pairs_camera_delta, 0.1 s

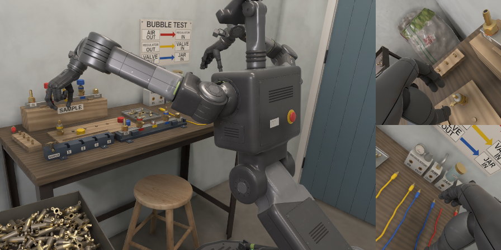R 110 -264 1438, -6 94 34, -69 -29 67, 96, tips 15 -12 123, 21 106 124, 4 106 125, -13 107 122, -28 104 102. L -471 -74 1143, -5 94 35, 77 -19 61, 33, tips 15 -23 124, 24 -71 126, 6 -71 125, -10 -40 66, -22 -39 60. Base. Camera 479, 6 -94 -35

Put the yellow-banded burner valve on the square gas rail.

R: position x=+0 y=+0 z=+0 rotation rx=-0.1 ry=+0.0 rz=+0.0 | L: position x=-13 y=+27 z=+5 rotation rx=+0.1 ry=-3.5 rz=-0.6 grip=+1 thumb thumb_x=+0 thumb_y=+0 thumb_z=+0 index index_x=+0 index_y=+0 index_z=-1 middle middle_x=+0 middle_y=+0 middle_z=+0 ring ring_x=+0 ring_y=+0 ring_z=+0 little little_x=+0 little_y=+0 little_z=+0 | base forward=+0 left=+0 turn_left=+0.0
